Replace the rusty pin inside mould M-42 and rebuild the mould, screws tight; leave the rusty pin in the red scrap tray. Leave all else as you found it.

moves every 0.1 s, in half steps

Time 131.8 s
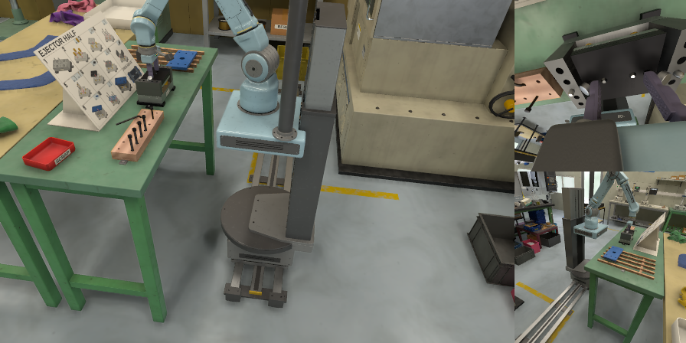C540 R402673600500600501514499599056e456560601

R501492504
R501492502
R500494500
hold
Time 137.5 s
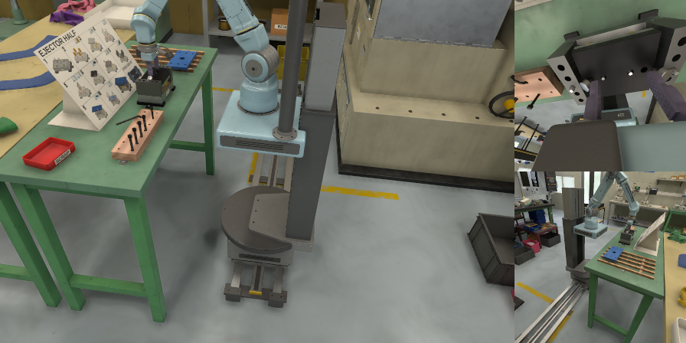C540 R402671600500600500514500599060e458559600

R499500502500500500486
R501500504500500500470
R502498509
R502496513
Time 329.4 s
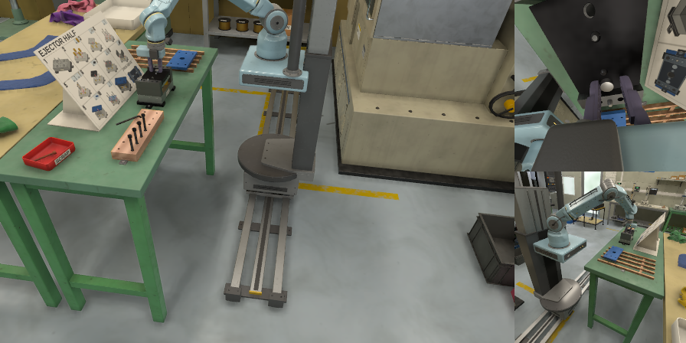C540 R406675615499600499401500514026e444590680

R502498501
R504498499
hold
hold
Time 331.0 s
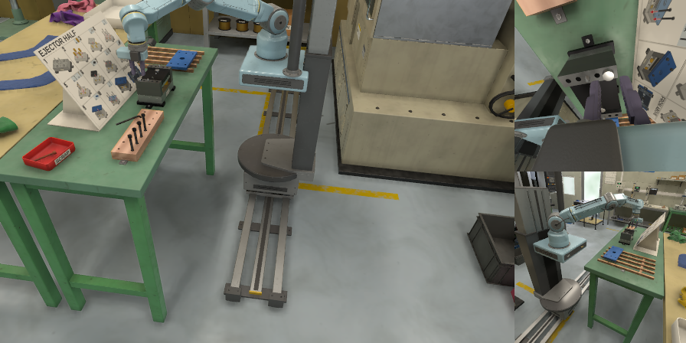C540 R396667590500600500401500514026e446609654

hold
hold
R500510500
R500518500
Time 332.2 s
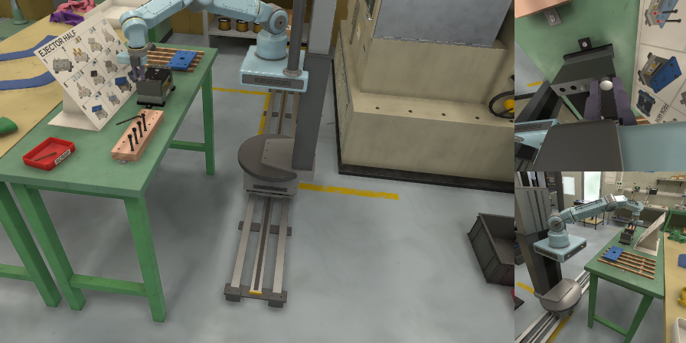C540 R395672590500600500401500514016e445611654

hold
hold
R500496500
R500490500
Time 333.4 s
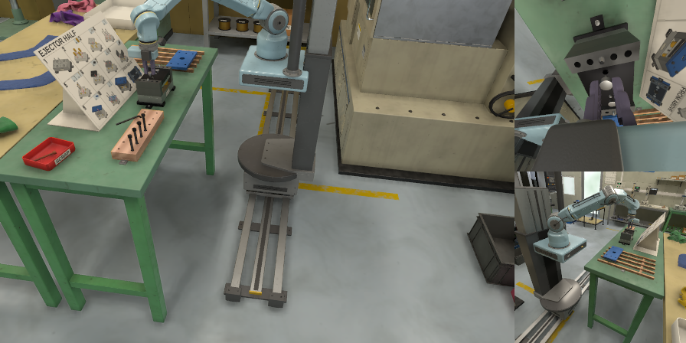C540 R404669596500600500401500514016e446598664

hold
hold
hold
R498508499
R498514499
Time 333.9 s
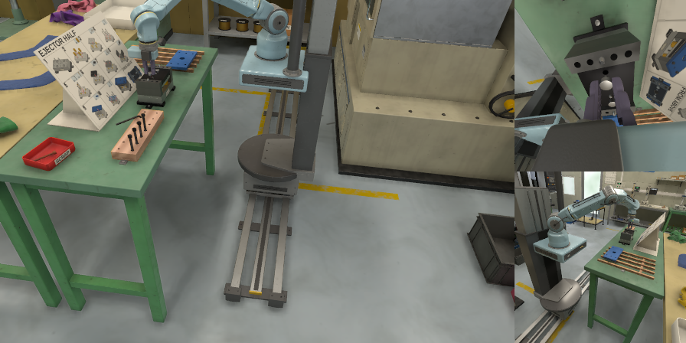C540 R404669596500600500401500514016e446599664

R498516499
R500512500
R500510500
R500508500
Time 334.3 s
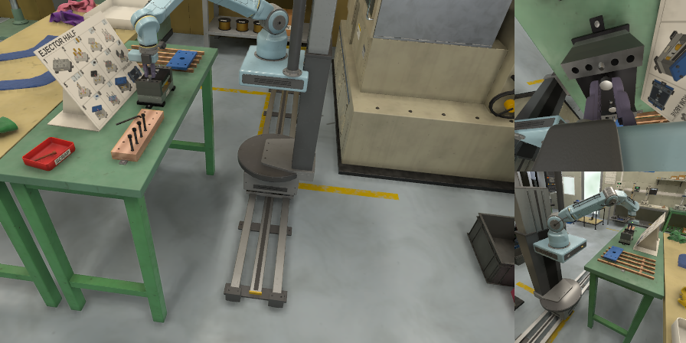C540 R404672596500600500401500514016e445600664

R500508500
R498512499
R498514499
R500516500
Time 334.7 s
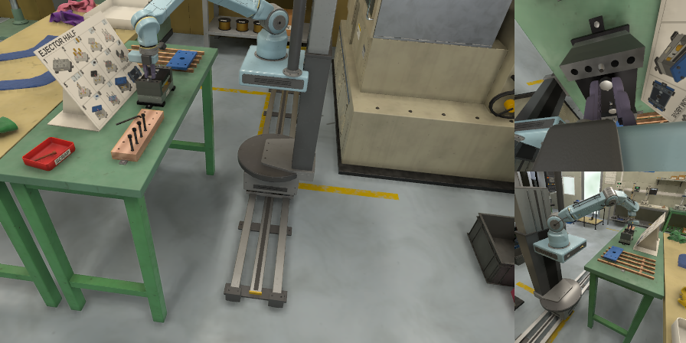C540 R404673596500600500401500514016e445600663

R500518500
R498518499
R498516499
R500514500
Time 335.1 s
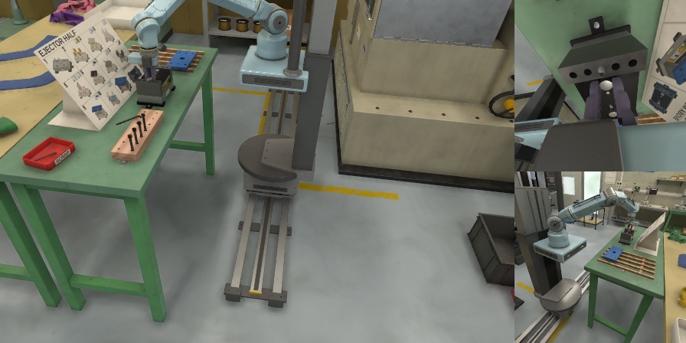C540 R404675596500600500401500514016e445601663

R500514500
hold
hold
R500518500
R500520500
R500522500
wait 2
R500514500
R500506500502498499510
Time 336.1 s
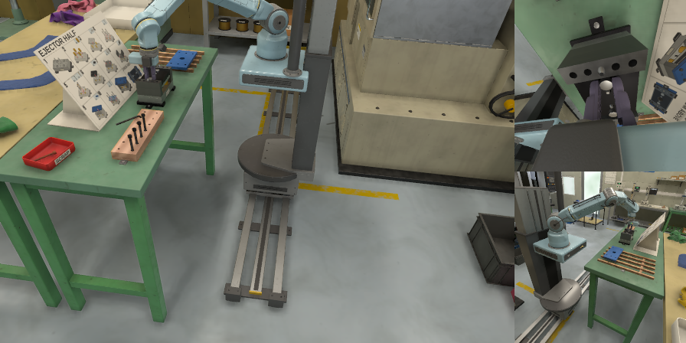C540 R404675596499600500401500514016e445601663

R500504500
R500502500500500500500
R500498500
R504498499
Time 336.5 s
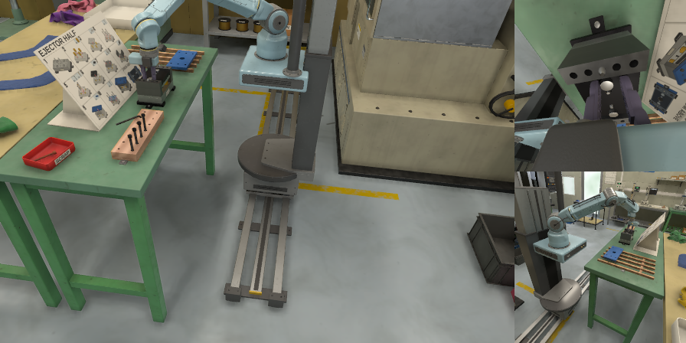C540 R404675596500600500401500514026e445601663

hold
hold
hold
R502472501
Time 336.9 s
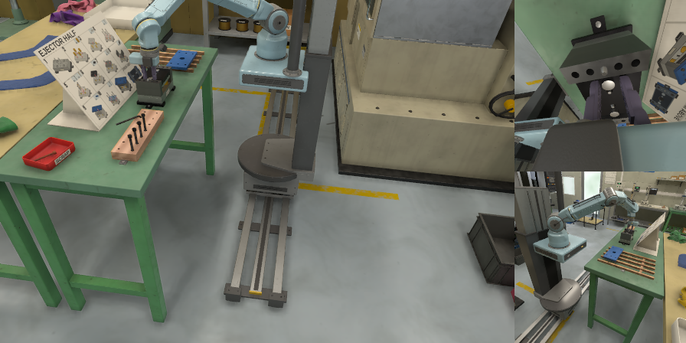C540 R404674596500600500401500514026e445601663

R501448502500504500524
R501456504500526500500
R499482504500550500500
R499492504500560500500
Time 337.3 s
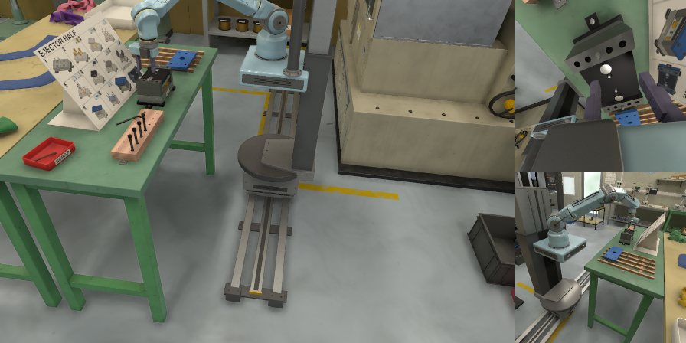C540 R404666597499600500408499538050e447596664

R500492506500560500500e501492504
R500492506500560500500
R498494508500560500500
R498494506498560499500
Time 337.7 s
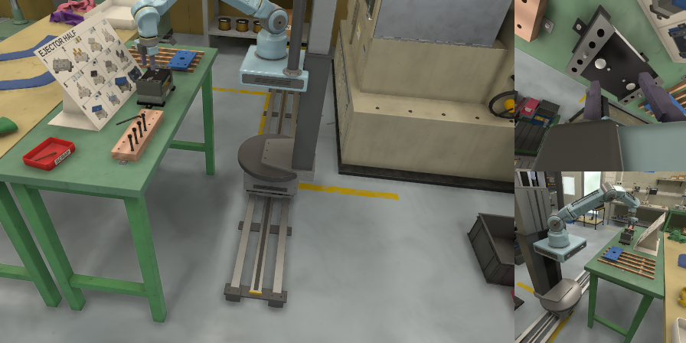C540 R404665598499600500434499575050e448594664

R498492508498560499500
R498492508500560500500
R500492506500560500500
R498494506500560500500
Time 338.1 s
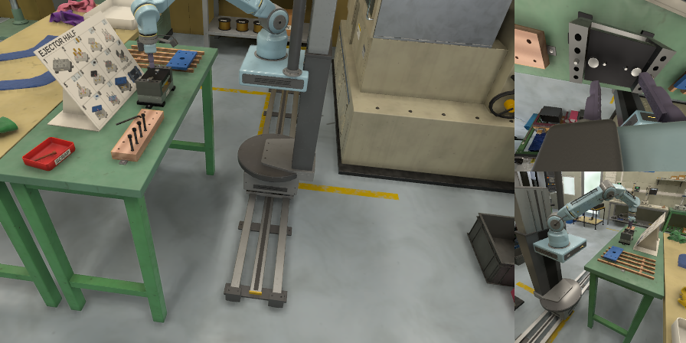C540 R404663600499600500475500597050e450591664

R498492508501560498500
R498494506501554498500
R498494506500546500500
R499496502500526500500
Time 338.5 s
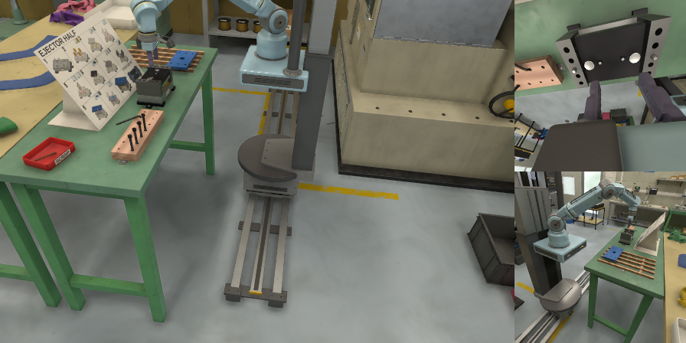C540 R404662601500600500512500599050e452589663

hold
R500502500500502500500
hold
hold
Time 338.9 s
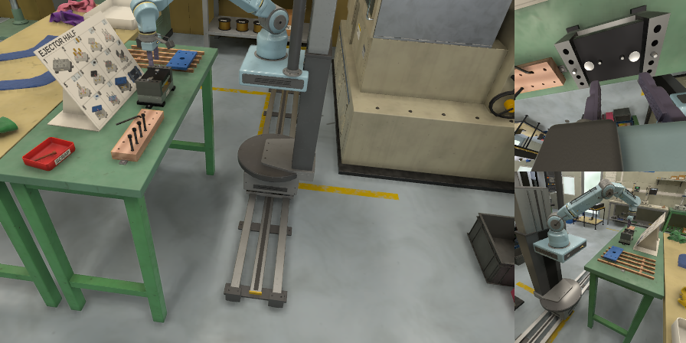C540 R404662601500600500514500599050e452589663

R505500526500512500500e500482527
R510500557500528500500
R515498584500540500500
R517500591500548500500
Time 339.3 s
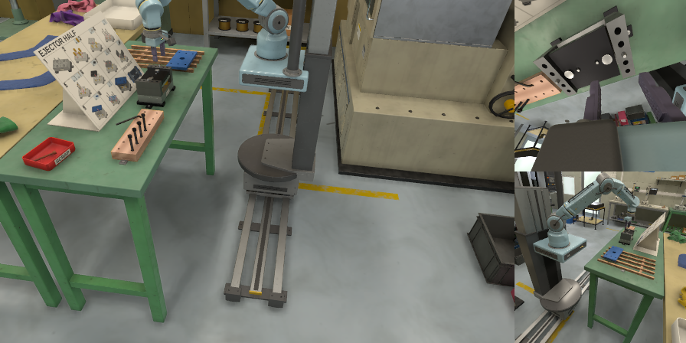C540 R406662614500600500537500593050e454582671

R517502599500550500500
R517502599500550500500
R519502597500550500500
R519500599501550498500
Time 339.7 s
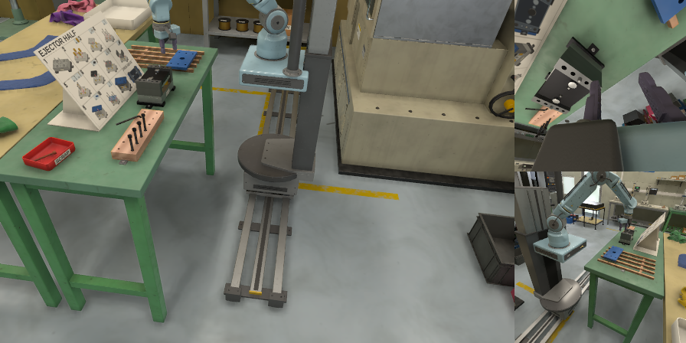C540 R410662636499600500569500572050e460570684

R517500599501550498500e527464550
R517502597500550500500e528468548
R518504595500552500500
R517508591501554498500
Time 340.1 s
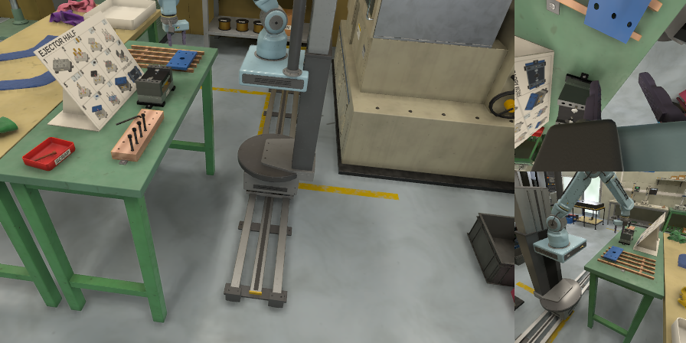C540 R414663657500600500592500540050e467563694

R513516583501550498500
R513524577500544500500
R514538573500536500500
R513552575500530500500
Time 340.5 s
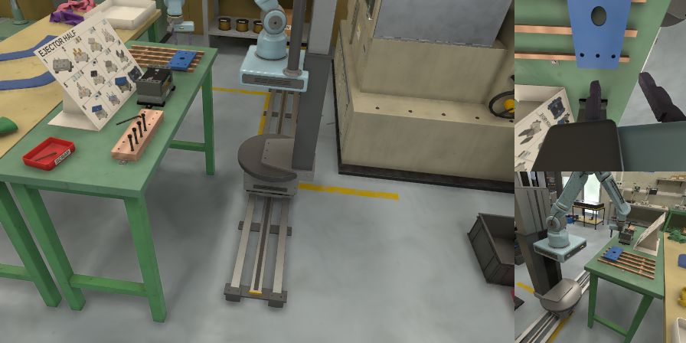C540 R417669674500600500600500509050e470560699

R512566572500528500500
R511570562500528500500
R509560548500524500500
R506544535500518500500
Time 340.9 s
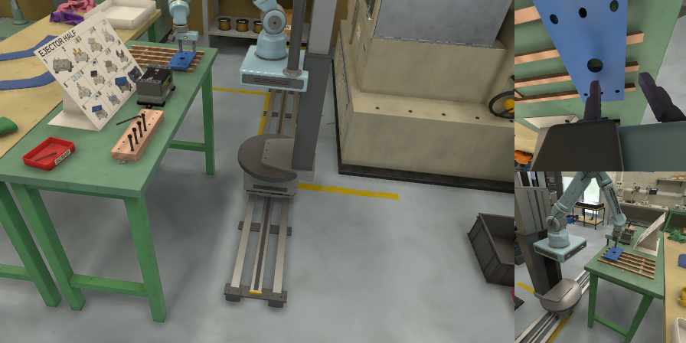C540 R419683687500600500599500490050e464564702

R505522518
hold
R500500500
hold
R498504499
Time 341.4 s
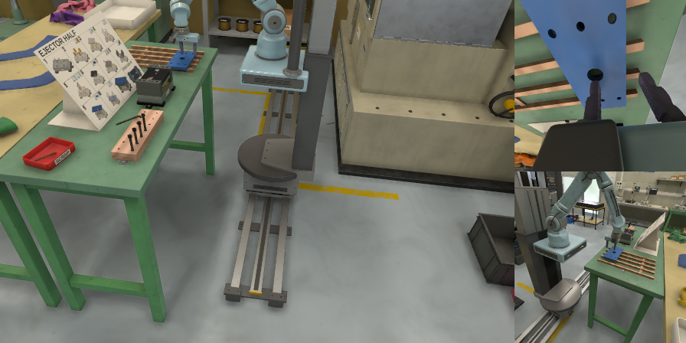C540 R420685688500600500599500487050e462565702

R498516499501502498500
R499530502501504498500
R499534502500504500500
R500530500
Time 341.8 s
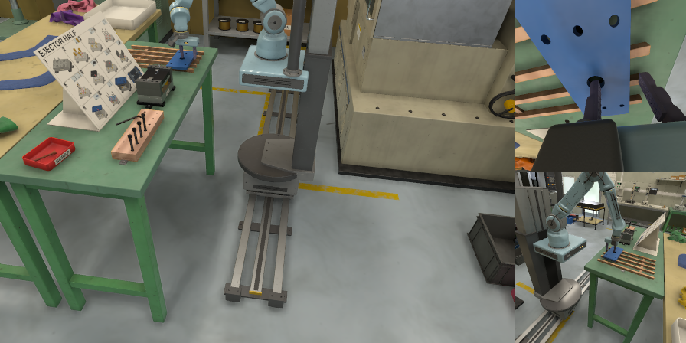C540 R419690688500600500599500485050e459568701

R500526500e484516499
R500522500500500500460e485514502
R504512499500500500460e492506500
R505504497500500500460e501500498
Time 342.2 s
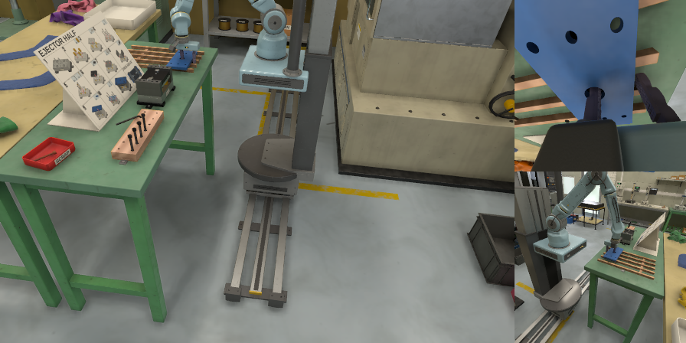C540 R420695688500600500599500485041e455571701

R504500499500500500460e502498499
Re502498501
hold
hold
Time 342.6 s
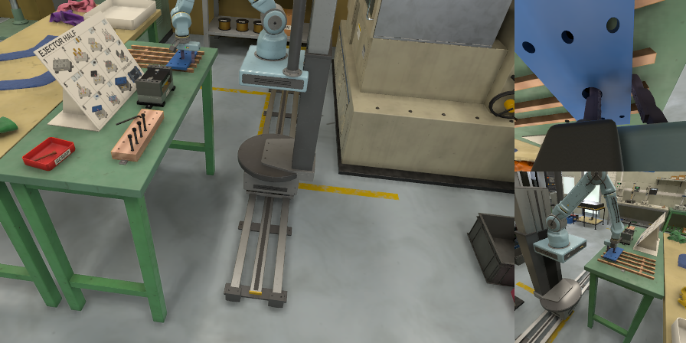C540 R420695688500600500599500485037e456571701

hold
hold
R500470500
R500440500
R498414499
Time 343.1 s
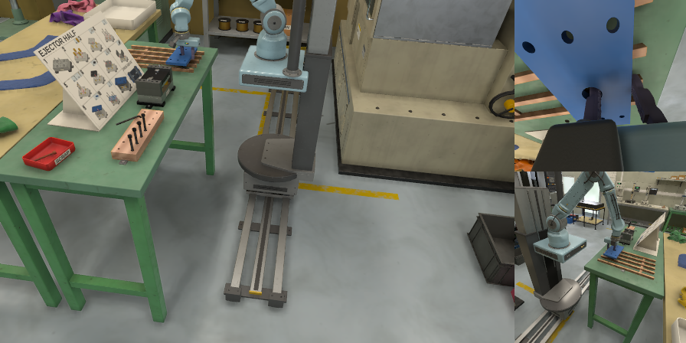C540 R421688688501600500599499485037e459568702

R498396499
R498394499
R499400496
R495412480
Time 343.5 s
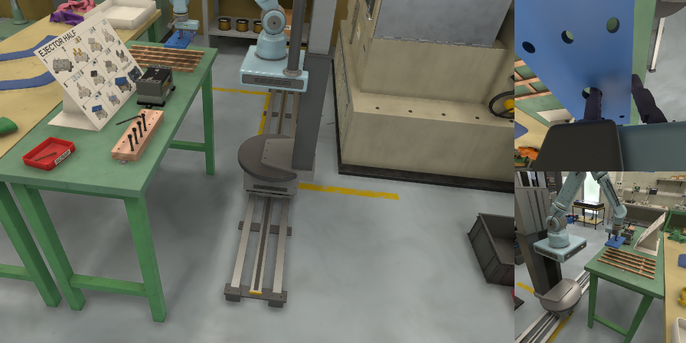C540 R420668687501600500599499485037e472558704

R491422460
R486444433e510496480
R484468414
R481486403
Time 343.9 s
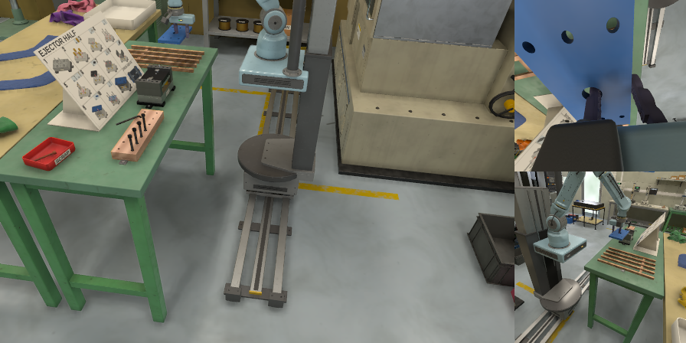C540 R417660672501600500599499485037e476557700

R484490397
R483492401
R483492403499498502500
R481492401
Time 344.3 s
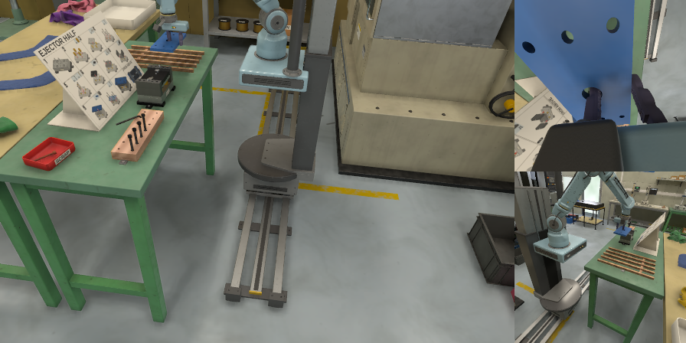C540 R413660650501600500599499485037e470562689

R484492399
R484492399
R483492401
R483492403e476542447
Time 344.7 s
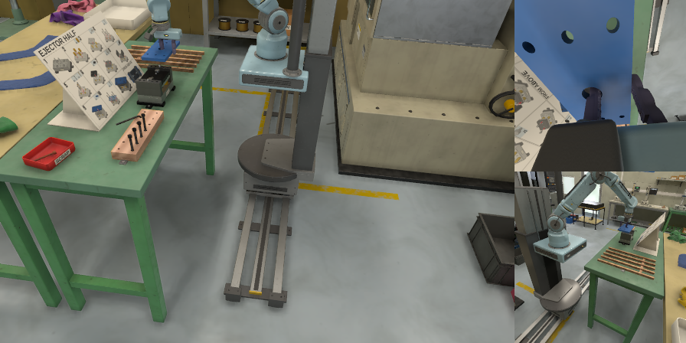C540 R410661628501600501599499486037e465570676

R483494401e476546445
R483496403
R485502410499498504500
R489518438
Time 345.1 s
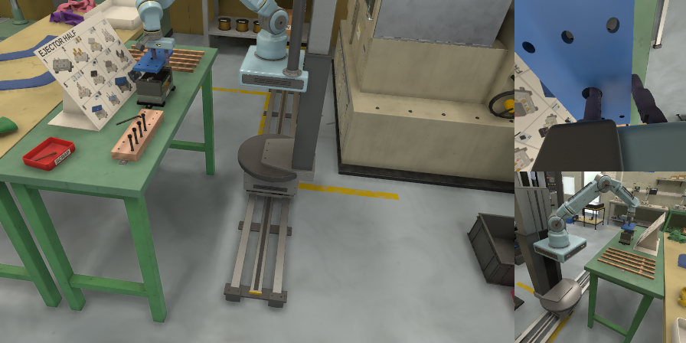C540 R406664607501600501599499486037e460581663

R494532471
R497520495
hold
hold
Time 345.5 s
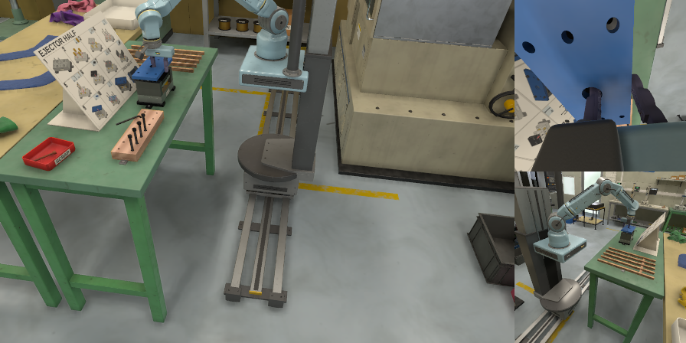C540 R406669605501600500599500486037e458586660

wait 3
R501488502
hold
hold
R499488502
hold
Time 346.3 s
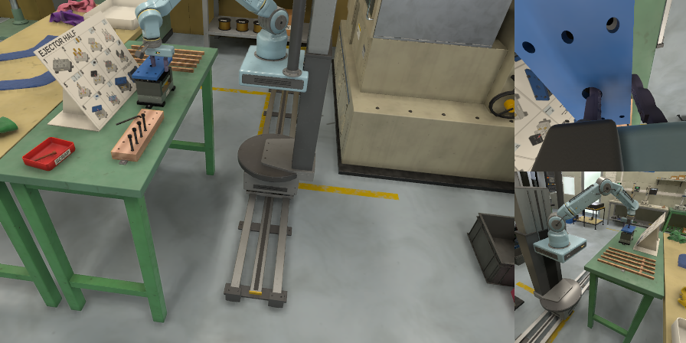C540 R406669606500600500599500486037e458585660

hold
R502496501
R502504499499498502500
R502508501
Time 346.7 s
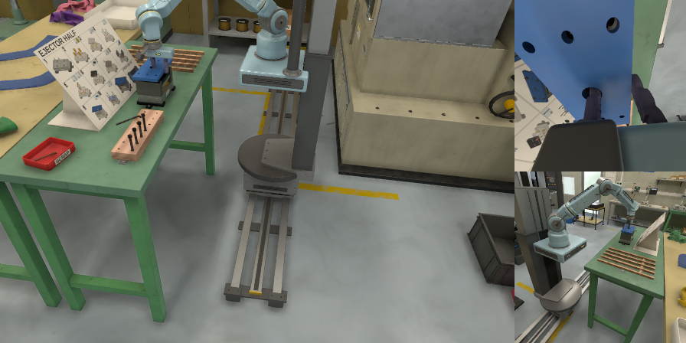C540 R406671605500600500599500487037e458586660

R502504501
R499502502
R500502500
R502504501
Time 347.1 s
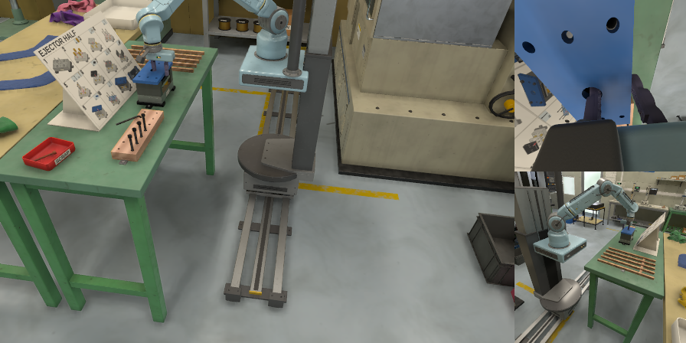C540 R406674606500600500599500487037e457587659

R502506501
hold
hold
R502498501
R500504500500500500510
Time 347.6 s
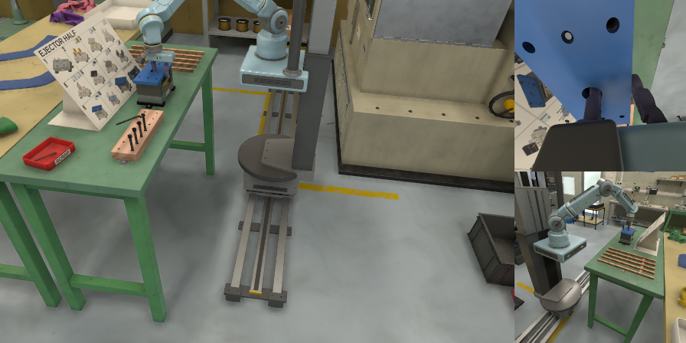C540 R406674606500600500599500487037e457587659

R498502501501500498509
R496500501
R496498501
hold
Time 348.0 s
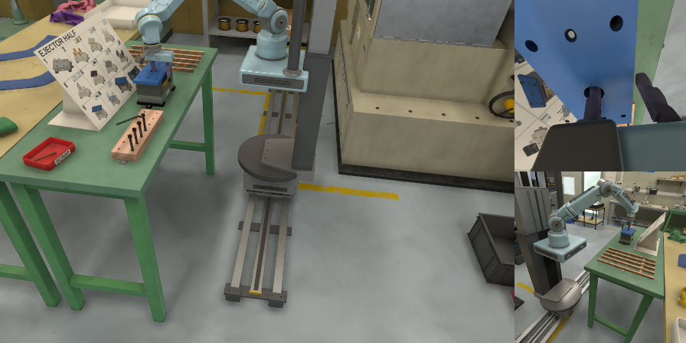C540 R405674606501600500599499487046e456588659

hold
hold
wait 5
R500470500
R500442500
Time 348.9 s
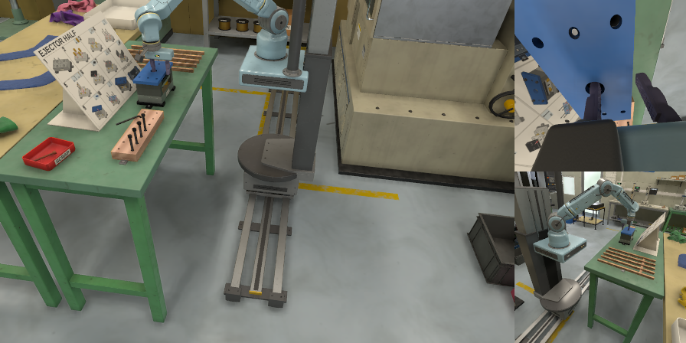C540 R405670606501600500599499487046e457587659

R500432500
R500446500
R500470500
hold
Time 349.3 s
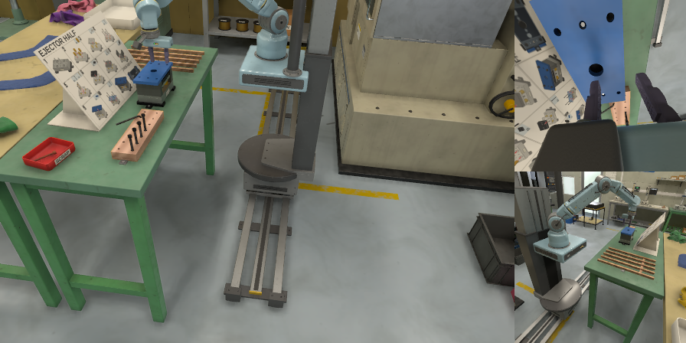C540 R405660606501600500599499487046e460583660

hold
hold
hold
B500503500
B500509500
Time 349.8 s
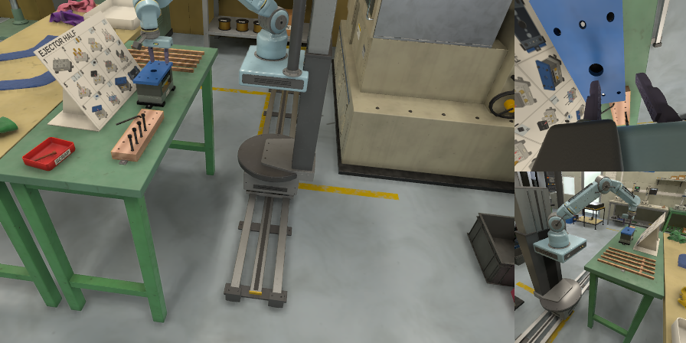C540 R405660606501600500599499487046e459583660

B499519500
B499528500
B500537500
B499545500
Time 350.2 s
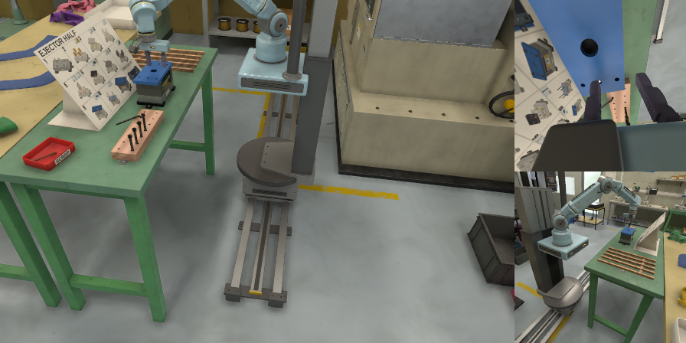C540 R403660594501600500599499487046e458583649

R501500498 B499552499
B499557499
B498562500
B498565500
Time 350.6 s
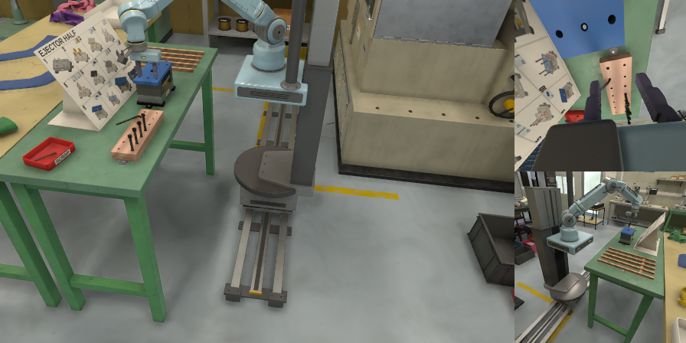C540 R400660570501600500599499487046e455583624

B499565500
B499565500
B498563500
B499560499
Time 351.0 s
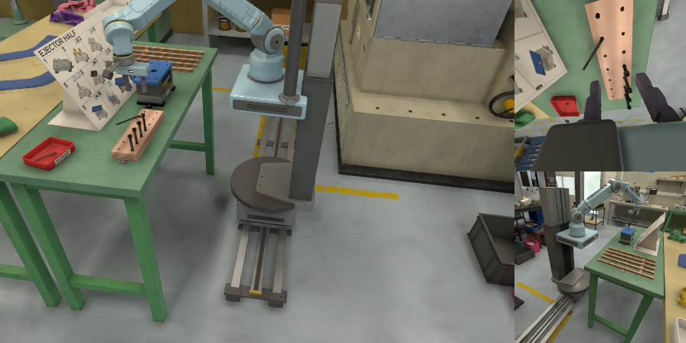C540 R396660541501600500599499487046e451583596

B499555499
B498550500
B499543500
B500535500
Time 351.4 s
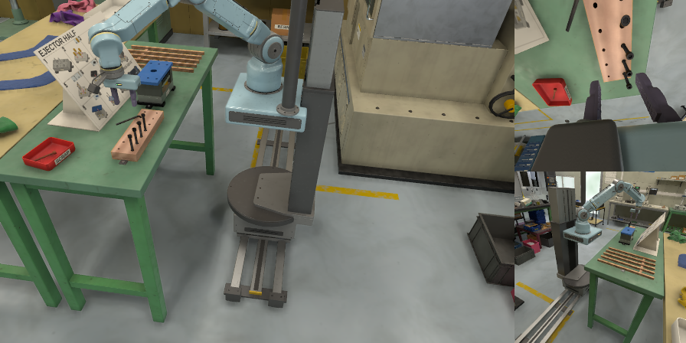C540 R393661519501600500599499487046e448583574

B500526500
B499516500
B499507500
hold
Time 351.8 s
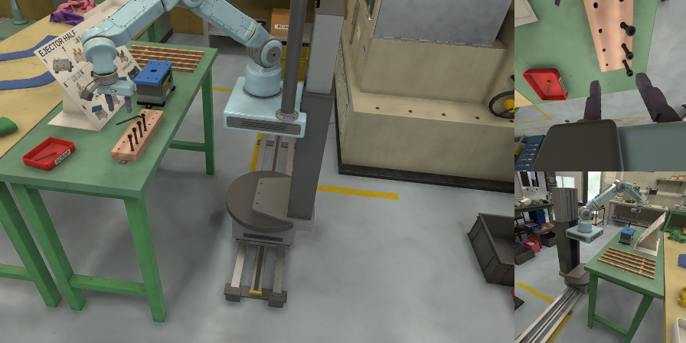C540 R392660511501600500599499487046e447583566

hold
hold
hold
hold
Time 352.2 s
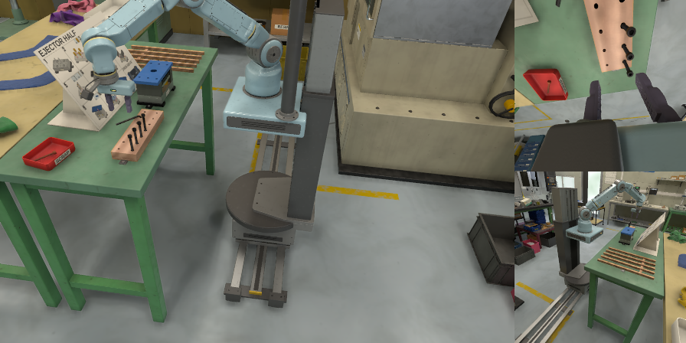C540 R392660512501600500599499487046e447583566

R508502509500476500472
R518502518500452500500
R521502523500442500500
R521504521500440500500
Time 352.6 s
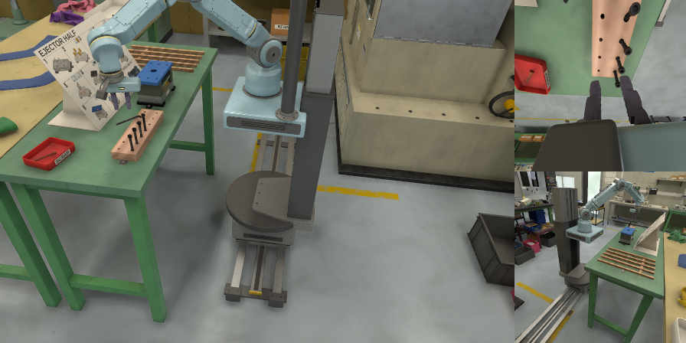C540 R396661515501600500598499522020e448580570

R521504521500438500500
R522502523500440500500
R523502521500440500500
R521502521500440500500
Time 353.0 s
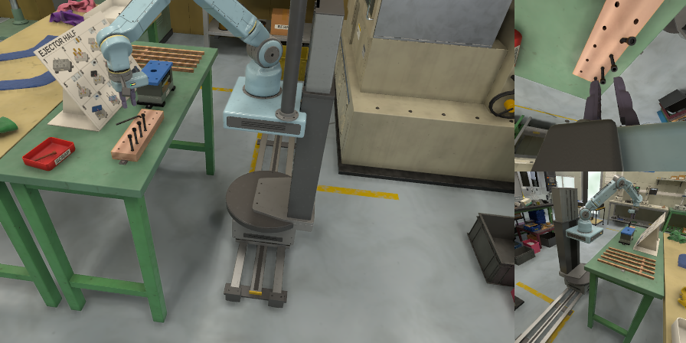C540 R401662520500600500578500563018e448576576

R519504520502440501500e498488529
R521504521502440501500e495490530
R518504518500440500500
R516504515500440500500
